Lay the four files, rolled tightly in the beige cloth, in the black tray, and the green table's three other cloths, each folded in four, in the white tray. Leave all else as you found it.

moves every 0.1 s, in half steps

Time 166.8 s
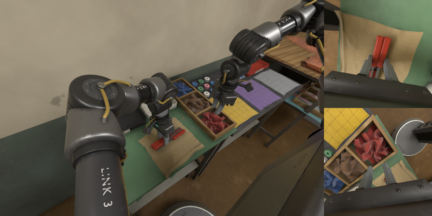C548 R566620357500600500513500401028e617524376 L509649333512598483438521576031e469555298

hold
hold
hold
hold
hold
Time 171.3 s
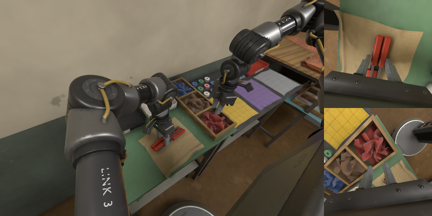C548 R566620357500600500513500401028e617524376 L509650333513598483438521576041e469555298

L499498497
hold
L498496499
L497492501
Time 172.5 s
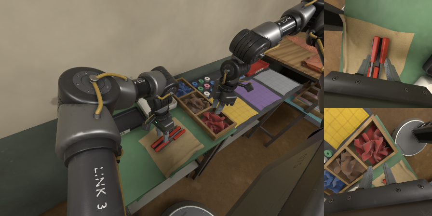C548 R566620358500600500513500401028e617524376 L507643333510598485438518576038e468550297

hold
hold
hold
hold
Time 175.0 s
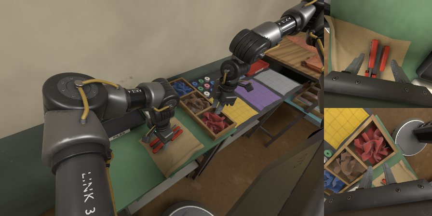C548 R566620357500600500513500401028e617524376 L503649330500600500434500575072e462552294

L501518498
L500512500
L500506500
hold
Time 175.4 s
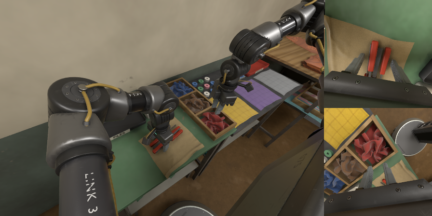C548 R566620357500600500513500401028e617524376 L504652330500600500434500575072e462555295

hold
L500500500500500500495
L501500498500500500491
hold
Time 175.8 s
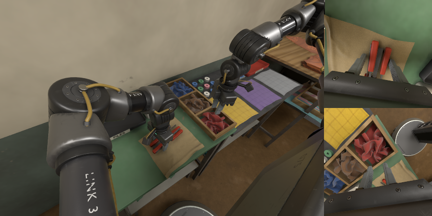C548 R566620357500600500513500401028e617524376 L504652330500600500434500575063e462555295

L501500498500500500496
L502500497
L502500497500502500496
L502500497
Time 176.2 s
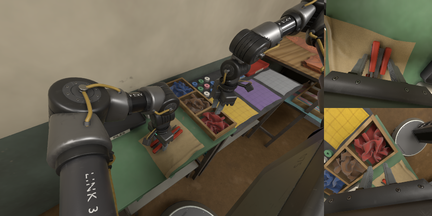C548 R566620357500600500513500401028e617524376 L504652330500600500435500576055e462555295

L502500497500502500495
hold
L502500497500502500496
hold
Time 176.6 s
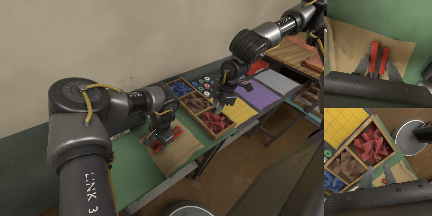C548 R566620358500600500513500401028e617524376 L505652329500600500435500576047e462555295

L502500497500500500495
hold
hold
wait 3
L503500499498502499500
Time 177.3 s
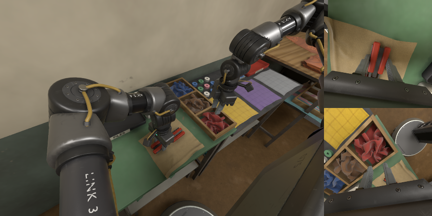C548 R566620357500600500513500401028e617524376 L505652329500600500435500576044e462555295

hold
L506500499
L508500498
L508500498
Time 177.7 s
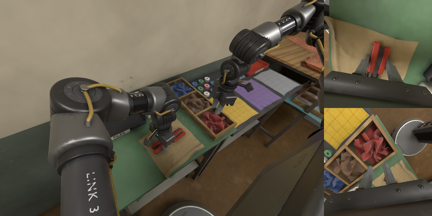C548 R566620357500600500513500401028e617524376 L506652329500600500436500577044e463555295

L507500500500502500503
hold
L502500501500500500509
hold
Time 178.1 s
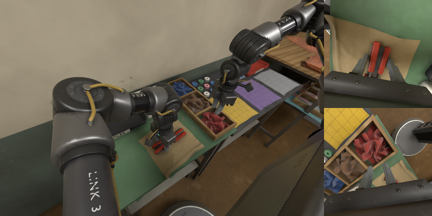C548 R566620357500600500513500401028e617524376 L507652329500600500436500577053e464555295

L500498500
R496500500500498500500 L498494499
R487502501500494500497 L498488499
R472506503500488500500 L498476499e497476498
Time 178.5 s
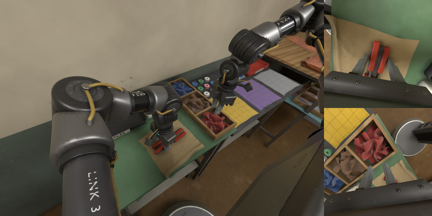C548 R565621358500600500515500401028e616524376 L507651329500600500436500577053e464554295

R457510504500482500500 L496466500e499470497
R445516505500478500500 L493464500e496470495
R439518506500476500500 L490470501500500500494
R435520508500476500500 L483480501
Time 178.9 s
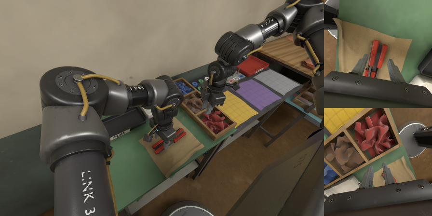C548 R554624359501600499530499405025e605526377 L505644329500600500436500577053e463548294

R433522512502476501497 L475494503500500500486
R428528513502474501500 L461500509
R422532514500474500500 L449500513500500500492
R422536514499476502500e424526492 L442500513
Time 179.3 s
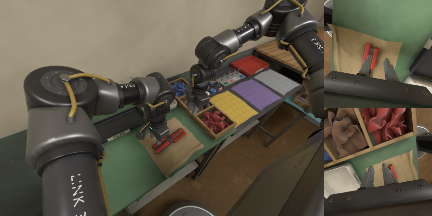C548 R539629362501600500547499412022e590530377 L498643330500600500436500577031e458547292

R428540513501476503500e433522490 L442500513500500500492
R438546512502478501500e437532491 L448500512
R451552509502482501500e449538494 L461504509
R467562507500488500500 L471522508
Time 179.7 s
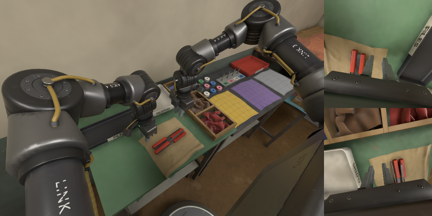C548 R526639364501600500560500420022e576536375 L487643333500600500436500577023e454547289

R478566505500490500500 L482536505
R491546504 L491528504
R497518501501498503500 L497512501500500500497
hold
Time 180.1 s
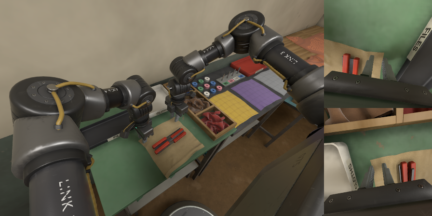C548 R522649365501600500564499423022e572544375 L484649334500600500436500577023e453551289

hold
hold
hold
hold
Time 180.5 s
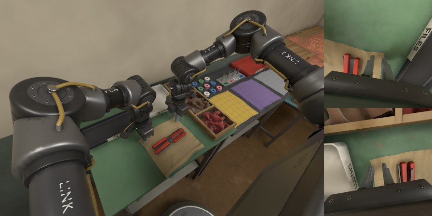C548 R523649365500600500564500423022e572544375 L485649334500600500436500577020e453551289

hold
hold
hold
R501502503 L498502499
